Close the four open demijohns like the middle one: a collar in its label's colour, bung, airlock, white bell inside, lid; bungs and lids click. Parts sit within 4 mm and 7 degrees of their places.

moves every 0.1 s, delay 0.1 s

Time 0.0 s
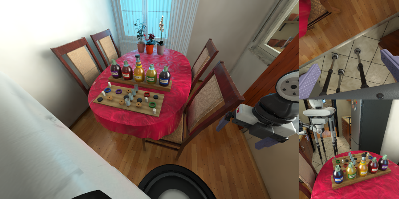C545 R573590293499600500585501448110e578548205 E532545

hold
R500498500
R500492500e500492500
R500484500e500483500
R500476500e500477500
R500472500e500476501
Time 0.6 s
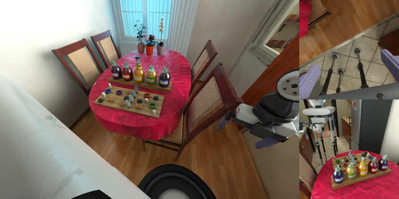C545 R573590293499600500585501448110e578549205 E532545

R500473500e500477501
R500478500e500478500
R500480500e500479500
R500480500e500479500
R500480500e500479500
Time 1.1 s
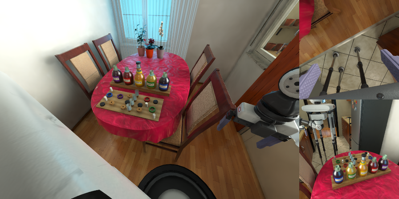C545 R573589293499600500585501448110e578549205 E532545

R500480500e500479500
R500484500e500481499
R500492500e500488499
R500498500
hold
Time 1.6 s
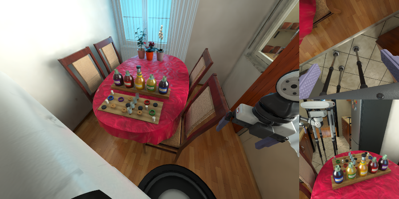C545 R573590293499600500585501448110e578548205 E532545

hold
hold
hold
B501502502
B503506505
B507512510
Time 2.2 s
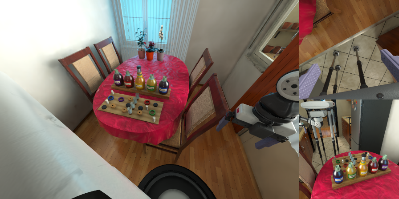C545 R573590293499600500585501448110e578548205 E532545

B510518515
B513524520
B516529523
B518533527
B520536530
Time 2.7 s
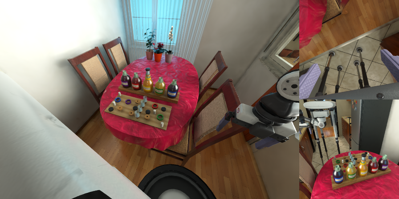C545 R573590293499600500585501448110e579548202 E532545

B521540533
B522542535
B523544536
B523544537
B523544537
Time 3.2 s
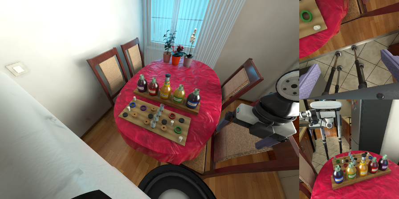C545 R573590293499600500585501448110e579548201 E532545

B523543536
B522542534
B521539532
B519536530
B517532527
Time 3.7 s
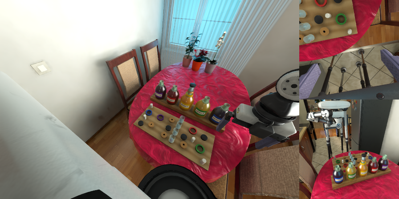C545 R573590293499600500585501448110e579548202 E532545

B515527523
B512522518
B509517514
B506511509
hold
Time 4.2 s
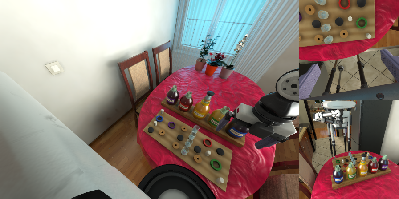C545 R573590293499600500585501448110e578548204 E532545

hold
hold
hold
hold
hold
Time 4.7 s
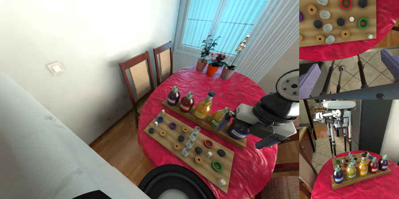C545 R573590293499600500585501448110e578548205 E532545

hold
hold
E486498
E459495
E424491
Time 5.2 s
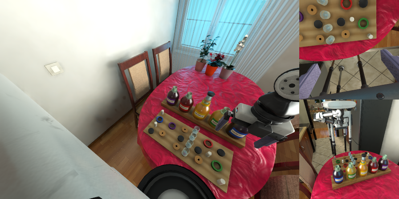C545 R572590295499600500586501450110e578548207 E530545

E394488
E377486
E378486
E398488
E432492
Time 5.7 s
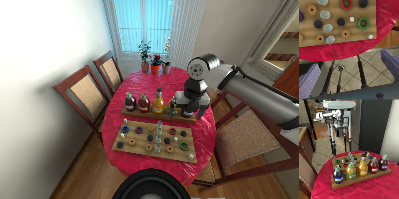C541 R528591325499600499600501503110e580549253 E499541

hold
hold
hold
hold
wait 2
R488507502
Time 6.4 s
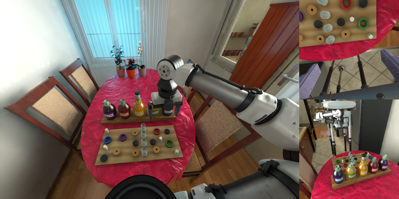C540 R512592329499600499598501520110e575549268 E489540

R474515504500501500461
R462524507500504500500
R456531508500507500500
R454534508501508500500e484508547
R454535508501508500500e482513549
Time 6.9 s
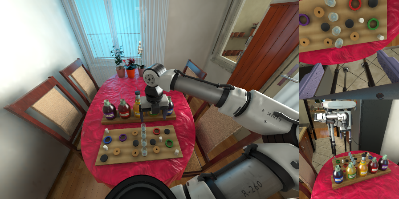C540 R498601331500600499599500515090e571548280 E489540

R453535508501508501500e477509547
R453535508500508501500e472503545
R454535508500508501500
R454536508501508500500
R454536508501508500500
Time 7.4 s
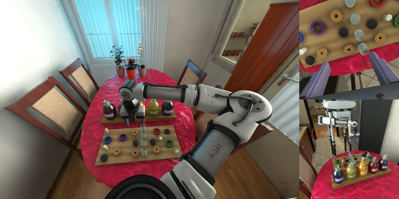C540 R474619335500600499600500500071e558552305 E489540

R454536508501508501500
R455536508500508501500e460514536
R455536507500508501500e458515533
R455536508501509501500e457518530
R455537508501509500500e454522528
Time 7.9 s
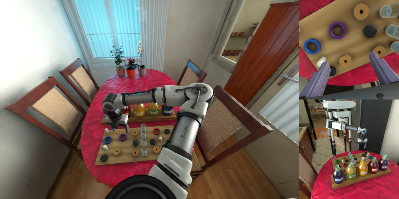C540 R450638339500600499599500485071e537559325 E489540

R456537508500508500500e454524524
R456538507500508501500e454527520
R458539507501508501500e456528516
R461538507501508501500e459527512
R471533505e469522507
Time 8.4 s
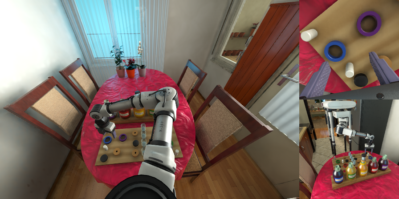C540 R427659343500600500596500470071e513572337 E489540

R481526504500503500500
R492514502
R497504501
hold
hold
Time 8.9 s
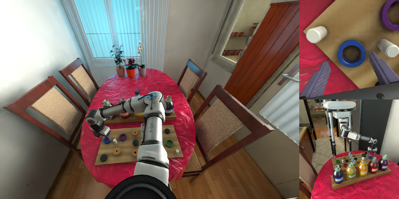C540 R418669344501600500594499465071e502578340 E489540

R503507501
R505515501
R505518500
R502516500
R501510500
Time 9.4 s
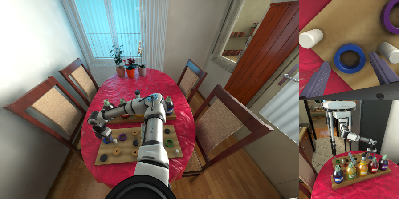C540 R420673344500600500594500465071e503581339 E489540

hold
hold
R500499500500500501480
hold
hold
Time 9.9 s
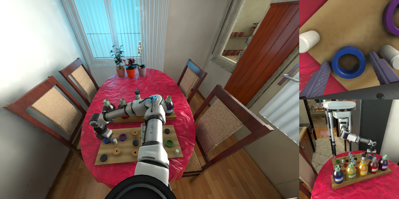C540 R420676344500600500594500465071e503583340 E489540

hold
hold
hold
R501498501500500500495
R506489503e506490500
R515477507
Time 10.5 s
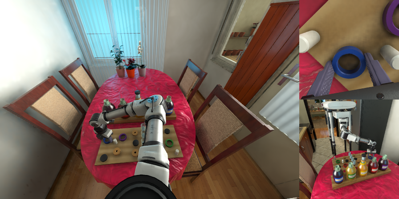C540 R420676344500600500594500465055e504583339 E489540

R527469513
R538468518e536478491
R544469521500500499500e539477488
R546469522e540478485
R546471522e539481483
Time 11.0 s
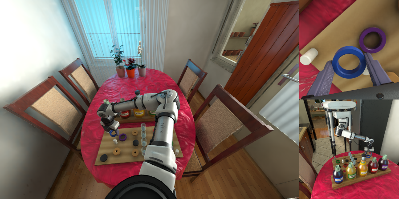C540 R435661352500600500594501465055e519572336 E489540

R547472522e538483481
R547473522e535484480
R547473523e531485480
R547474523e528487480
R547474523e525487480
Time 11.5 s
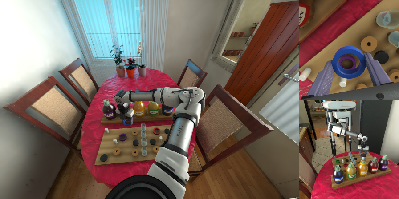C540 R459646363500600500594500465055e538563326 E489540

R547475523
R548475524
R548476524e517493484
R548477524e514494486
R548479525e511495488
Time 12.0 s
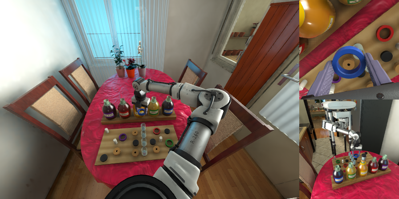C540 R484633376499600500594501465055e550559316 E489540

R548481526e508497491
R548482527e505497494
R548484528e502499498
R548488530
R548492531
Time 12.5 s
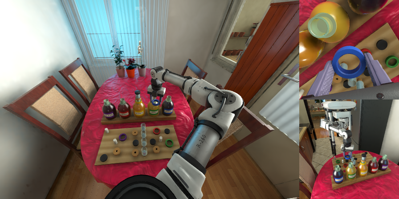C540 R509623390499600500594501465055e554557312 E489540

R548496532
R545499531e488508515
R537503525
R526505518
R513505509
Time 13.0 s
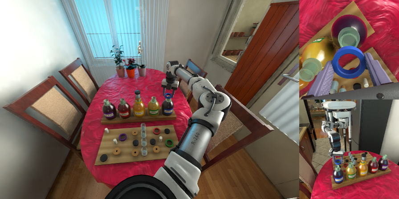C540 R533621406499600500594501465055e550562317 E489540

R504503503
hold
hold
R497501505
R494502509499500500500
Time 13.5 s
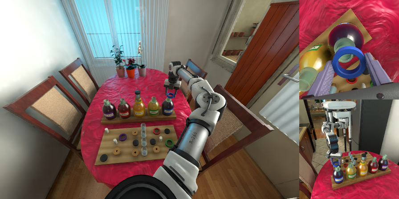C540 R536622408500600501594500465055e549563318 E489540

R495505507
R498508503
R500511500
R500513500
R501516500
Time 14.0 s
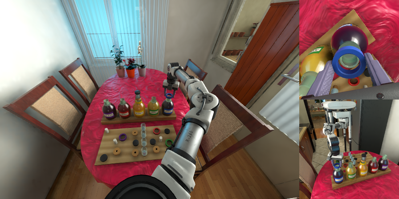C540 R535626410500600500594500465055e546566321 E489540

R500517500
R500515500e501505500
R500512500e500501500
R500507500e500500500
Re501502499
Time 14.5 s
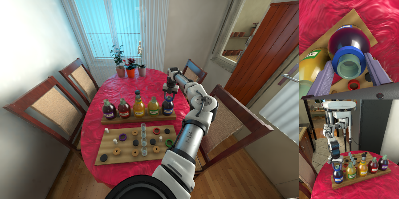C540 R535634410500600500594500465055e546569321 E489540

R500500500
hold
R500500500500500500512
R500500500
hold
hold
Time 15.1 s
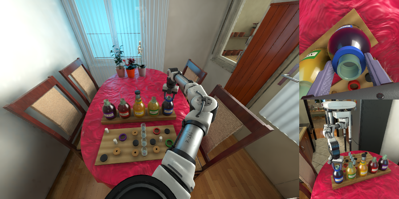C540 R535634410500600500594500465055e547570321 E489540

hold
hold
R500498500
R500487500
R500475498500501500500
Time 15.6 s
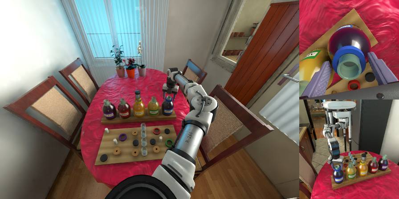C540 R535633410500600500594500465067e547570321 E489540

R499471491500503500500
R499477482500505500500e514481484
R499492470500507500500e525484473
R499509460500509500504e531491468
R498521455500510500500e533499464
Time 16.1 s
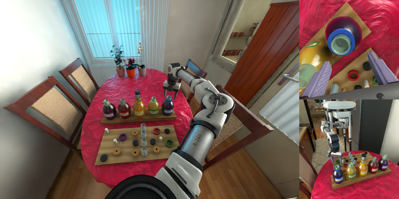C540 R534624401500600500590500457067e552562315 E489540

R498526454500510500500e529500466
R498529453500510501500e526500466
R498530453500510501500
R498530454499510500500
R498530454499510500500
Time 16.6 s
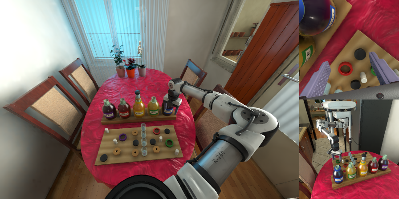C540 R533638376500600501581500442071e567561297 E489540

R499531455500510500500e515504472
R499532454500510500500e514503471
R498532455500510500500e512504473
R498533456500510501500e511508474
R499534459499509501500
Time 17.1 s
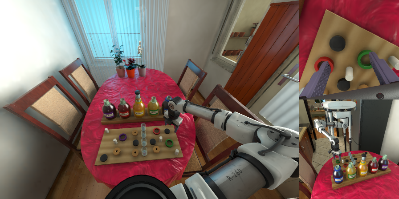C540 R532654352500600501569500428071e575564281 E489540

R499534462499509500500
R499531472500506500500
R499525483500503500500
R500514493
R500505498500501500500
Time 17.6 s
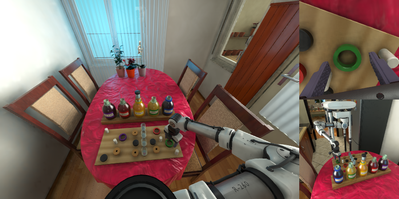C540 R531669337500600500561500420071e579570272 E489540

hold
R500499500
hold
hold
R497499502500505500500
R494499504500509500500e498499507
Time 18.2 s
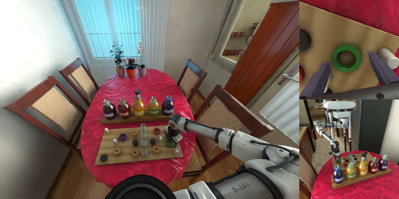C540 R531670337500600500560500420071e580571272 E489540

R495499503500507500500
hold
R500500500
hold
R500502500
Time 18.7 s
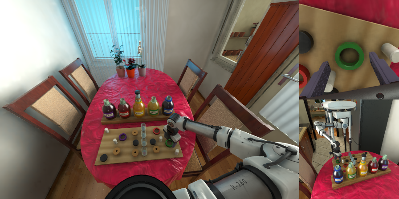C540 R529669338500600500553500415071e579571274 E489540

R500507500
R501513500
R501515500
R500513500
R499508500
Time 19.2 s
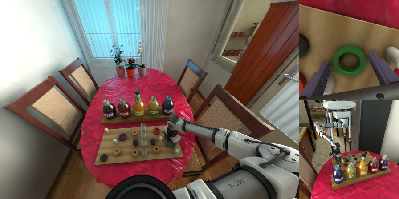C540 R530674338500600500553500415071e579574275 E489540

R500502500
hold
R500500500500500500481
R500500500
hold
hold
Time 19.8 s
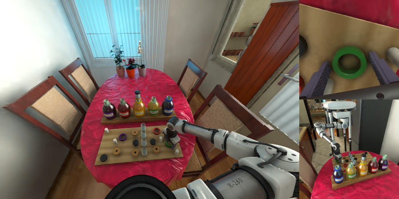C540 R529675338500600500553500415071e579575275 E489540

hold
hold
R500498500
R500487501500500500497
R499474502500499500500e499480498
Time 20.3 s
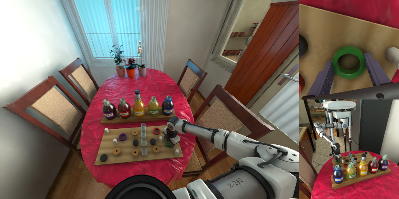C540 R529673338500600500553500415054e579574274 E489540

R497461506500495500500
R495453512500491500500
R492452520500489500500
R490455526500489500500
R487459532499489500500e488484524
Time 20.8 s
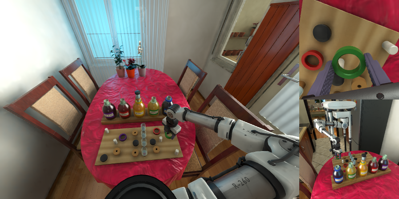C540 R527654345500600501563500423054e577564275 E489540

R486463536499489500500e486485528
R484467540500489500500e484491532
R484470542500489500500e483494533
R483473543500489500500e480496535
R483475544500489500500e478497535
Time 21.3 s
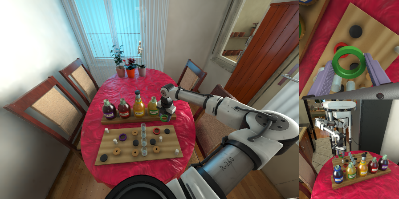C540 R519634367500600500579500438054e568557294 E489540

R483477545500489500500e476499535
R483478546501489500500e474500535
R482480546501489500500e471502536
R482482547500490500500e467503536
R482487547500490500500e464506536
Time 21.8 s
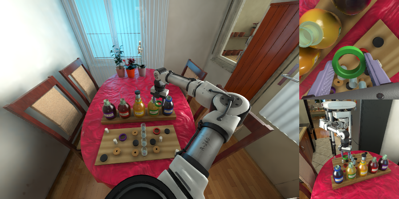C540 R511624389500600500589500454054e557558309 E489540

R483493545501490500500e464508533
R487500536501493500500
R492505524
R496505512501499500500
R499502504
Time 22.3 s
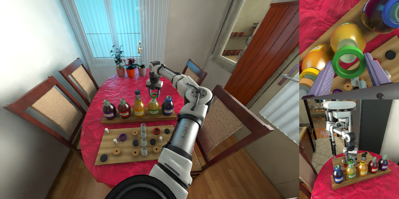C540 R504622407500600500593500465054e540562324 E489540

hold
hold
R500505500
R500510499
R501513499
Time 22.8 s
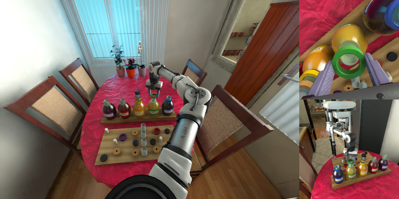C540 R504624408500600500594501465054e540563325 E489540

R501514500
R501515500
R500517500e499505503
R500516500
R499512500
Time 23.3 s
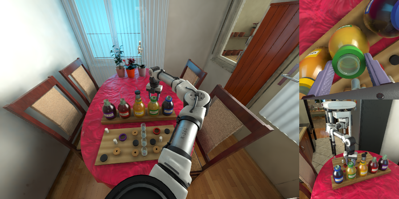C540 R504632407500600500594500465054e541566325 E489540

R500507500
hold
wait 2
R500500500500500499513
hold
hold
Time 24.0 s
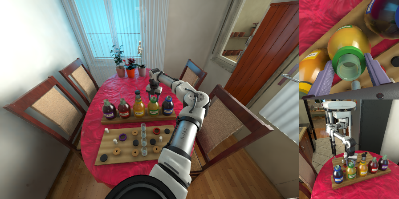C540 R504634408500600500594500465054e540567325 E489540

hold
R500493500
R500481499
R500470496
R501466491e504480493
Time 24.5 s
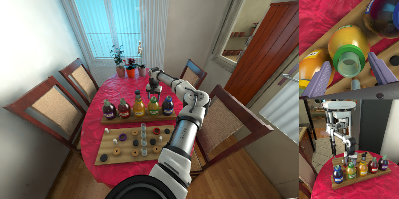C540 R504631407501600500594500465067e540566325 E489540

R502475485
R503491478
R504510471499500500504
R505525466
R505535464e527507478
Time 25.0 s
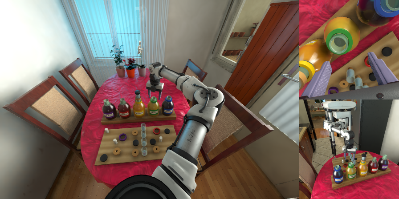C540 R505623398501600500594499465067e547560318 E489540

R506539464e525507478
R505540465e522512481
R505541466e520514482
R505542466e518514483
R505542467500500500500e516515484
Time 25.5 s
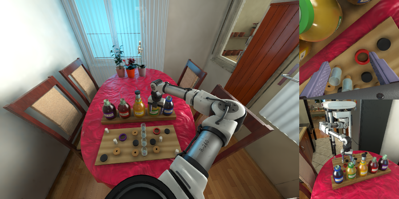C540 R508643379500600500594500465071e560565308 E489540

R505543469e514516485
R505544471e512518487
R504539476e509516490
R503531485
R501520492
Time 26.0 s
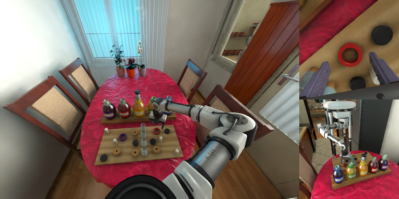C540 R510664363500600500594500465071e567573301 E489540

R500509497
hold
hold
hold
R498506501
R496513502
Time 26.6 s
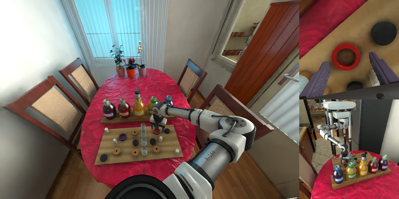C540 R510669361500600500594500465071e567576301 E489540

R497516502
R499514501
R500508500
hold
hold
